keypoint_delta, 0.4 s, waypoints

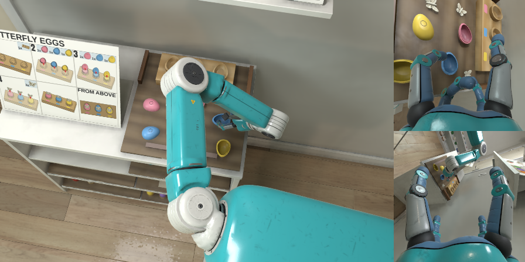R 551 839 424, -94 29 16, 4 -38 92, 126, tips 0 -73 123, 72 0 123, 0 72 123, -72 0 123. L 117 1126 546, -51 71 48, -52 -70 49, 45, tips 0 76 123, 38 0 123, 0 17 79, -38 0 123. Base. Camera 1221, 1 92 40, 100 -1 0

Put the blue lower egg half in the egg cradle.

R500500500 L493524503500496503503503498i499500500m500500500r501500500 B500500500
